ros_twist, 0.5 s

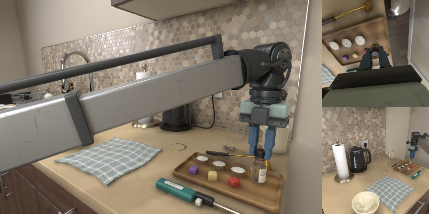R 1022 199 98, 0 0 -100, 64 -76 0, 23. Camera 724 -178 291, 14 97 -19, 99 -14 -2

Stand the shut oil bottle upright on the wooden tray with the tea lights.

twist: {linear: {x: 0.000, y: 0.000, z: -0.024}, angular: {x: 0.00, y: 0.00, z: 0.00}}
gripper: {position: 0.000}
